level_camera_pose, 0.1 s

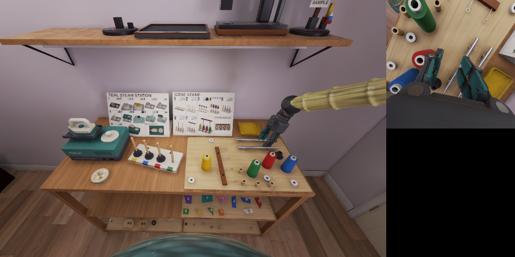R 399 593 575, -25 97 -6, -21 0 98, 42. Base. Camera 742, 0 66 75, 100 0 0
R600648394475597494479500598042 B500500500

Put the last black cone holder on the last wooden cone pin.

R613651394476597496485500599042
